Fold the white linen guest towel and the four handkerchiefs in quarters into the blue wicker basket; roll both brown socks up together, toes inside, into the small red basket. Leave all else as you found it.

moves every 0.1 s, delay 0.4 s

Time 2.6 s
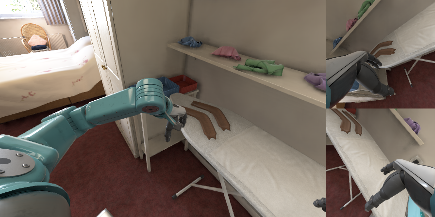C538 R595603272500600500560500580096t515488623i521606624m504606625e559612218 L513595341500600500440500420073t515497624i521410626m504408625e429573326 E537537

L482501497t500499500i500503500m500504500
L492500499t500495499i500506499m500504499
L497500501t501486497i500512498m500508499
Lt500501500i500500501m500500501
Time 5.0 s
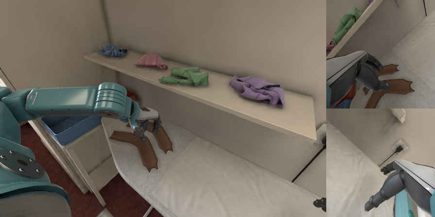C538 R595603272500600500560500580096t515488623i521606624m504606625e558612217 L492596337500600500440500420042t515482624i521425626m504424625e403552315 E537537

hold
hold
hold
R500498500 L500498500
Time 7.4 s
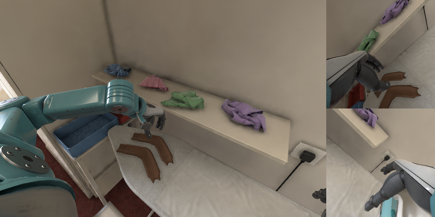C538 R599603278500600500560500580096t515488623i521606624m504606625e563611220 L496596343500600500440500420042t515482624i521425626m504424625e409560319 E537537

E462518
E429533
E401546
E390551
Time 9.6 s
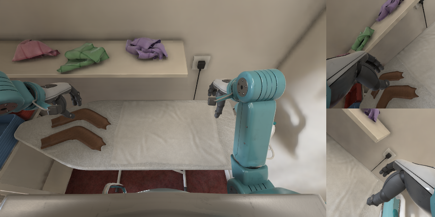C555 R551604328500600500500500600078t515500624i521593626m504594625e562607256 L430599319500600500500500400035t515477624i521428625m504426625e374560247 E500554

R509529507t501511499i500493499m500496499e517499490 L512533514
R509527507500501500500t500501500i500496500m500496500e507500491 L512531515
R509526509t500503500m500495500 L512529517
R509526513t500503500i500497500m500499500 L513527521
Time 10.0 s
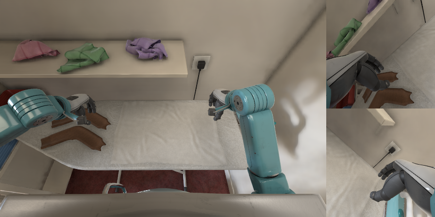C555 R554616330500600500500500600052t515513624i521580626m504581625e577608249 L435614322500600500500500400036t515478624i521427625m504427625e381573250 E500554

R509525518t501516497i500490498m500496499 L514525525
R510523524t499500500i500501500m500499500 L514523530
R509522528501500500500t499496500 L513522534
R508521530i500506501 L512521536
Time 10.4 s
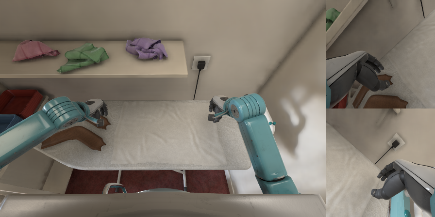C555 R558628333500600499501501600039t516520624i521573625m504575625e582607246 L441629329500600499499499400037t515479624i521427625m504427625e389583253 E500554

R506520532 L510520537501500500500
R505519534 L508519537
R503518534 L506518536
R502515532 L504515533
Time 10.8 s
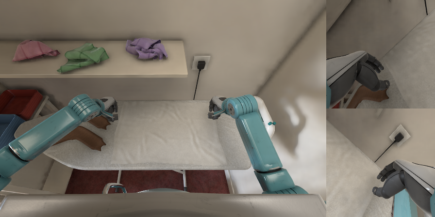C555 R562639342500600499501501600029t516527623i521569625m504572625e582606251 L447639340500600499499499400037t515479624i521427625m504427625e400589261 E500554

R500512528e501486528 L503513529
R500509522 L501509522
R502506516 L500506515
R499502508
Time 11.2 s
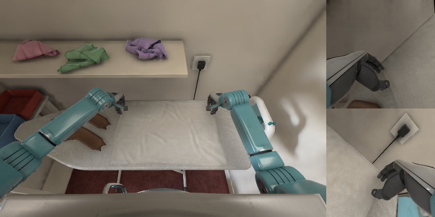C555 R565649358500600499501501600037t515520624i521573625m504573625e579603263 L451649358500600499499499400037t515479624i521427625m504427625e413591272 E500554

R499500502 L500500502
hold
hold
hold
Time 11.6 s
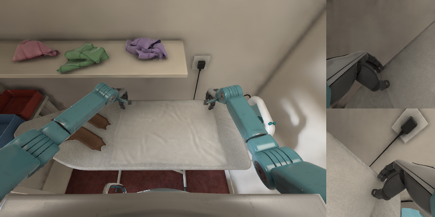C555 R566653367500600500501500600037t515520624i521573625m504573625e578597272 L452653367500600499499499400037t515479624i521427625m504427625e421589279 E500554

R500502499 L501502499
R501503497 L502503498
R501504496 L503504497
R501504496 L503504497
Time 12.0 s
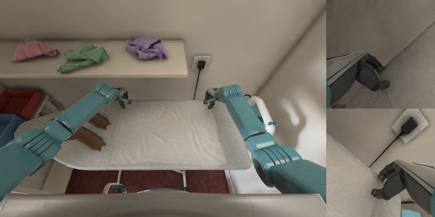C555 R566654368500600500501500600037t515520624i521573625m504573625e578597273 L452654369500600500499500400037t515479624i521427625m504427625e422589280 E500554

R501505497500500501500 L502504499
R501505498 L501504500
R500505499 L500505500
R500505500 L500506499
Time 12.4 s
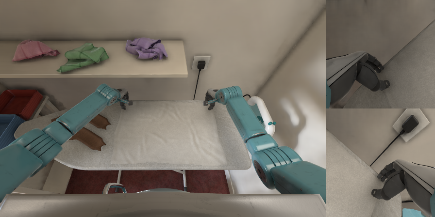C555 R566655367500600500501500600037t515520624i521573625m504573625e578597272 L453655368500600500499500400037t515479624i521427625m504427625e422590279 E500554

R500500500 L500500500
Li500499501m500499501
L500500500
hold
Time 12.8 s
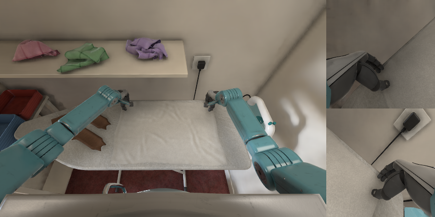C555 R566657367499600501501499600037t515520624i521573625m504573625e579598272 L453657368500600500499500400036t515479624i521428625m504428625e423590280 E500554

hold
hold
L500501500
R500501500
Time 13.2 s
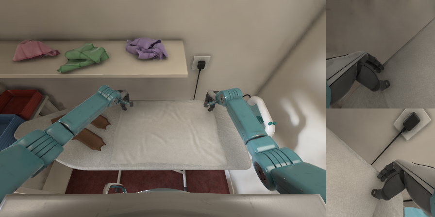C555 R566656366499600500501500600038t515520624i521573625m504573625e579598271 L453656368500600500499500400037t515479624i521427626m504427625e423590279 E500554

R500502500 L500502499
R500503500 L500503499
R500504500 L500504500i500500499
Rm500501501 Lm500500499
Rt501501501
R500504499
Lt500501501i500498501
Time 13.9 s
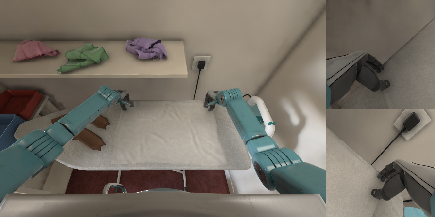C555 R566657367499600501501499600038t515520624i521573625m504573625e578598272 L453656368500600500499500400037t515479624i521427626m504427626e423590279 E500554

R500505499m500502500 Lt500497500i500501500
Rt501501500 Lt500493499i500504500m500502500
Lt501490498i500506499m500503500
Lt501493499i500505499
Lt500498500i500503500
Rt501503500i500498500m500500501 Lt499504502i500499501m500500501
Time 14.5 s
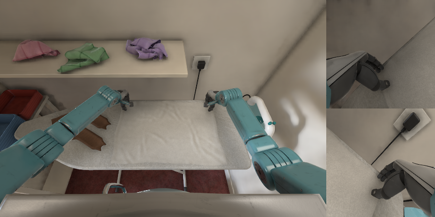C555 R566656367499600500501500600037t515520625i521573625m504573625e578598272 L453657368500600501499501400037t515479624i521427625m504427625e423590280 E500554

Rt501506500i500495500m500496500 L500503499t499501502i500502501m500504501
Rm500495500 L500504499t500499501i500503501
R500504500t501506500i500495500m500495500 Lt500496500i500504500m500505500
Rt501501499i500495500m500495500 L500505499t500495500i500506500m500505500
Ri500495500m500495500 Li500507500m500505500
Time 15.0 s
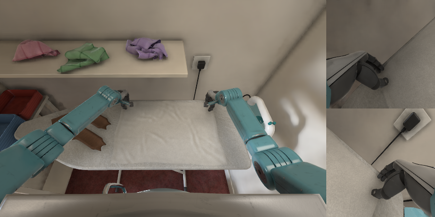C555 R566656367499600500501500600038t515520625i521573625m504573625e578598272 L453657368500600501499501400027t516472623i521430625m504429625e423590280 E500554

Ri500494500m500495500 Lt500495500i500502500m500505500
Rt500501500i500494500m500495500 Lt500495500m500505500
Ri500494500m500495500 Lt500495500m500505500
Ri500493499m500495500 Lt500495500m500506500
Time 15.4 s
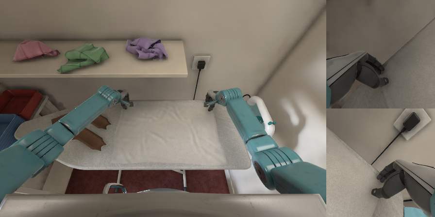C555 R566656367499600500501500600031t515521625i521567626m504568625e578598272 L453656368500600501499501400023t515470625i521432626m504434625e423590280 E500554

R500505498i500494499m500495500 L500504498t500494499m500506499
Rt500499500i500498499m500495500 Lt500493499m500506499
Rm500495500 Lt500493499m500506499
R500505498m500495500 Lm500505500
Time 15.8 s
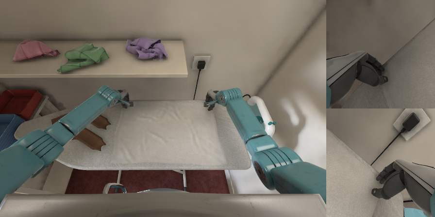C555 R566656367499600501501499600026t515522624i521564626m504563625e578598272 L453656368500600501499501400016t516466625i521432626m504438626e423590279 E500554

Rm500495500 Lt500495500m500504500
Rm500495500 Lt500496500m500505500
Rm500495500 L500505499m500505500
R500506497m500497500 Lt500495499i500504499m500502499
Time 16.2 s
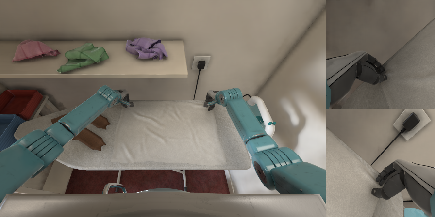C555 R566656367499600501501499600021t515522624i521559625m504556625e578598272 L453656368500600501499501400005t516460624i521433626m504446625e423590279 E500554

Rt501512498i500494498m500498498 Lt501485494i500511497m500505497
Rt502524494i499487495m500495496 Lt502474488i500518494m501509495
R500505498t503533489i499481492m501491495 L499504498t503470484i499519493m501512494
hold
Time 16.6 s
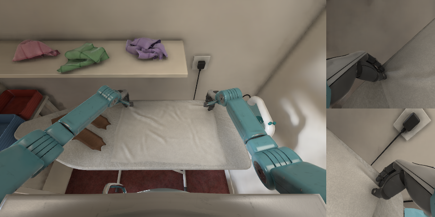C555 R566656367499600501501499600018t515522624i521559625m504551625e578598272 L453656368500600501499501400001t516457625i521434626m504449626e423590279 E500554

Rt502521492m500493498 L500504499
Ri498489496m500493497 Lt503473485
Rt502522491i498488495m500492497
Rt503523490i498486494m501491496 L500505499
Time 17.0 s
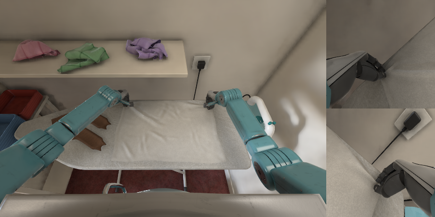C555 R566657366499600500501500600000t516534622i521551622m504547623e578598272 L453656368500600501499501400000t516453624i521440624m504449625e423590280 E500554

R500504500t503524490
Rm499491496
Rt502526490i498486494 L500504499
Rt502526489
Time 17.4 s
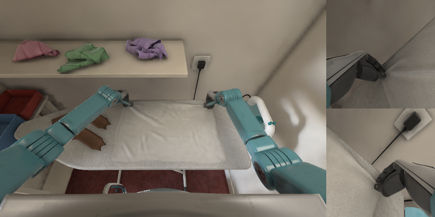C555 R566657367499600500501500600000t516536622i520549623m506546623e578598272 L453656368500600501499501400000t516453624i520440624m505449625e423590280 E500554

Ri498485493
Rt503527488i499484492
R500504499
Rt503528488m500492495
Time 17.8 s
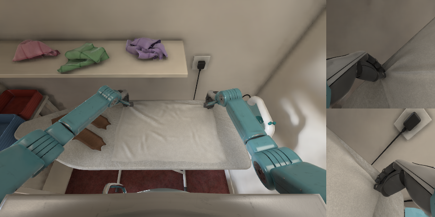C555 R566657367499600501501499600000t516536623i522548623m505545624e578598272 L453657368500600501499501400000t516453624i520440624m505450625e423590280 E500554

L500505499
hold
Ri499483492 L500504498
R500505499
hold
Rt503529487
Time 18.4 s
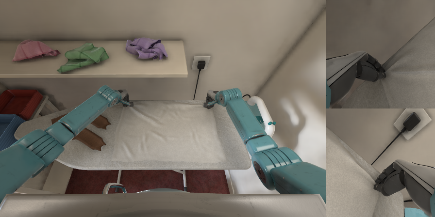C555 R566657367499600501501499600000t516536623i521548624m504544624e578598272 L453657368500600501499501400000t516453624i520440624m505450625e423590280 E500554

Ri499483491
hold
hold
hold
hold
hold
R500505498
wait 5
R500502498 L500502498
R500499497500500499500 L500499497500500500500
R500495496501500499500 L500494496501500500500
R500490495502500500500 L499489495502500500500
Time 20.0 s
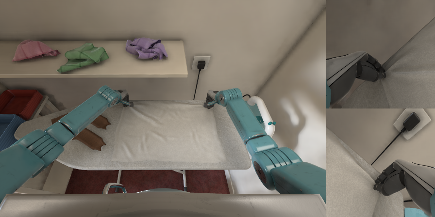C555 R566657367499600501501499600000t516535624i521547624m504544624e578598272 L453657368500600501499501400000t516453624i520440624m505450625e423590279 E500554

R500486493503500500500 L499486494503500500500
R500486492504500499500 L500486492504500500500
R501487490505500499500 L501487490506500500500
R500487488506500500500 L501488488507500500500
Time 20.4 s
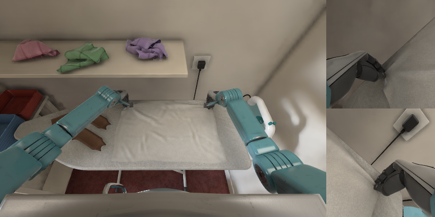C555 R566656366500600501501499600000t516535624i521547624m504544624e579599270 L453655367500600501499501400000t516453624i520440624m505450625e422591278 E500554

R500488487507500500500 L500488486506500500500
R500489486507500500500 L500489486506500500500
R499491486506500500500 L500491486506500499500
R499493487505500500500 L500493487505500500500
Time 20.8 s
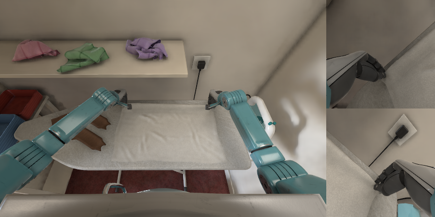C555 R566649362501600508501492600000t516535624i521547624m504544624e581601264 L453649363500600509499509400000t516453624i520440624m505450625e416592273 E500554

R500495490504500500500 L500495490504500500500
R500497493 L500497493
R500499496501500500500 L500499497501500500500
hold
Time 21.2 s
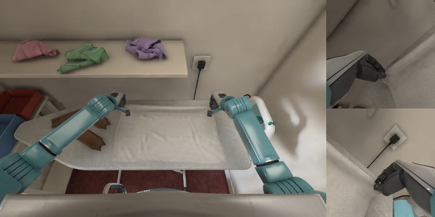C555 R566644356501598518501482598000t516535624i521547624m504544624e583605254 L453644357500598518499518402000t516453624i520440624m505450625e411595265 E500554

hold
hold
hold
hold
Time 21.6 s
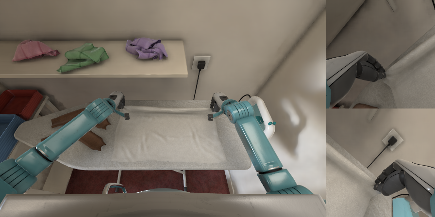C555 R566643354501598521501479598000t516535624i521547624m504544624e584606250 L453643355500598521499521402000t516453624i520440624m505450625e410595262 E500554

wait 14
R500498497501500500500 L500498496501500500500
R500495494502500500500 L500495493502500500500
R500493490503500500500 L500493489503500500500
R500492486504500500500 L500492486504500500500
R500491483505499500500 L500491483505500500500
R500490481505499500500 L500491481505500500500e490500483
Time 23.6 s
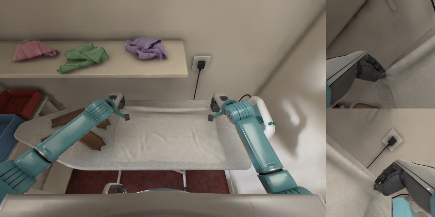C555 R566642353501598522501478598000t516535624i521547624m504544624e584606249 L453642354500598522499522402000t516453624i520440624m505450625e409596261 E500554

R500492480506500501500 L500492479505500500500e490500482
R500494480506500501500 L500494479506500500500e492501479
R499496480505500500500 L500496479506500500500
R500497480505500500500 L500497479505500500500
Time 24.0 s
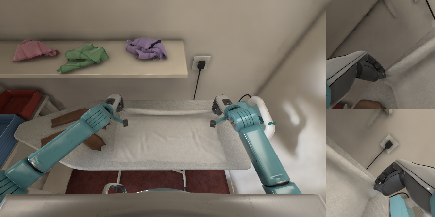C555 R566639348501596527500473596000t516535624i521547624m504544624e586607241 L454639349500596527499527404000t516453624i520440624m505450625e406596255 E500554

R499499480506500500500 L500499480505500500500
R499501479505500500500 L500501480505500500500
R500503479505500500500 L500504479505500500500
R500505479505500500500 L499505478505500500500
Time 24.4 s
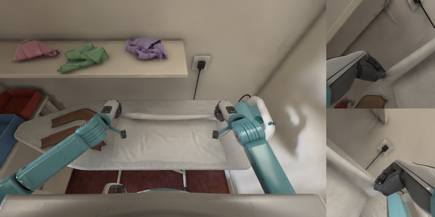C555 R566636338500593536500464593000t516535624i521547624m504544624e586607230 L454636339501593536499536407000t516453624i520440624m505450625e403597246 E500554

R500506478505500500500 L500506478505500500500
R500507478505500500500 L500507478505500500500e500499478
R499507479504500500500 L500508479504500500500
R499508480504500500500 L499508480504500500500
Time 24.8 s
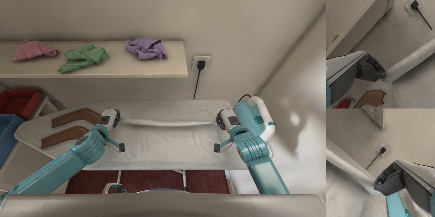C555 R566636330500590543500457590000t516535624i521547624m504544624e585606218 L454636331501591542499542409000t516453624i520440624m505450625e401597236 E500554

R500509481504500500500 L499509481504499500500
R500510481504500500500 L500510481504499500500
R499511481503500500500 L500511482503500500500
R499512482502500500500 L499512483503500500500
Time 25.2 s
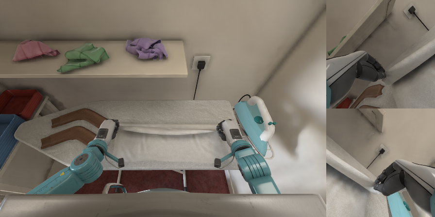C555 R565639320500587550500450587000t516536624i521547624m504544624e581604206 L453639321501587549499549413000t516453624i520440624m505450625e401597226 E500554

R499512485502500500500 L499512485
R500511488502500499500 L500511487502500500500e501499491
R500509491 L500508491e500499495
R500506494501500500500 L499507493
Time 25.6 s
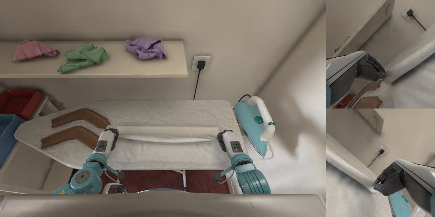C555 R565644312500584554500446584000t516536624i521547624m504544624e576601197 L453644313501584554500554416000t516453624i520440624m505450625e403597216 E500554

R500504497
L500501499
R500500500
hold
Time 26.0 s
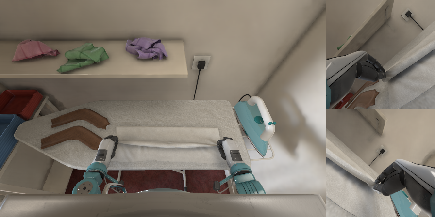C555 R565647307500583556500444583000t516536624i521547624m504544624e572599192 L453648308501583556500556417000t516453624i520440624m505450625e404596212 E500554

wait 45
R500501498 L500501499501500500500
R500502497501501500500 L500503497
R500504495 L500504495501500501500
R500506494502500500500 L500506493502500501500
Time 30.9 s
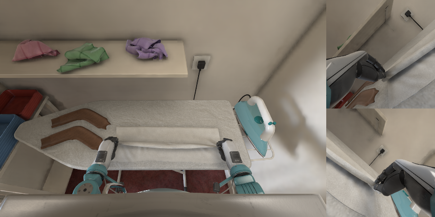C555 R565648307500583556500444583000t516536624i521547624m504544624e571599192 L453648307501583556500556417000t516453624i520440624m505450625e404596211 E500554

R500507492502500500500 L499507492502500500500
R500507492502500500500 L499507492502500500500
R500507492502500500500 L499507492502500500500
R500506493 L500506493502500500500
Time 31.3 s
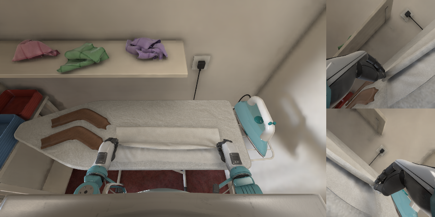C555 R565649305500582557500443582000t516536624i521547624m504544624e569599191 L453649306500582557499557418000t516453624i520440624m505450625e405596210 E500554

R500505494501501500500 L500505495
R500503496 L500504497
R500502498
hold
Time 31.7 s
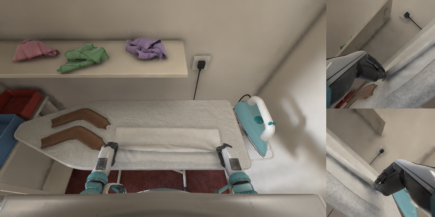C555 R565652302500580560500440580000t516536624i521547624m504544624e566598189 L453652303500580560499560420000t516453624i520440624m505450625e406596208 E500554

hold
hold
Rt503529488
Rt502525490i498487493m501496496 L500500499t502478488i500513495m500507496
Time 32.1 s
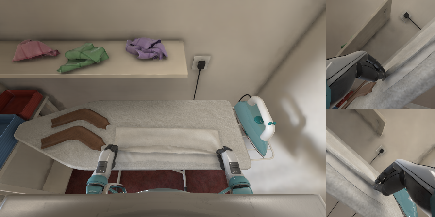C555 R565654300501580560501440580000t516536624i521547624m504544624e564597189 L452654301500580561499561420000t516453624i520440624m505450625e406596208 E500554

Rt501510496i499501499m500508500 Lt500495496i500505498m500496498
Rt500495500i500518502m500517501 Lt499514500i501495500m499485500
Rt499490501m500517502 Lt499520501i501492501m500487500
Rt499486502i500518500m501515501 Lt499523501i501491502m500484501
Rt499492501i500508499m501510500 Lt499512501i500495501m500493501
Rt500497500i500503499m501505500
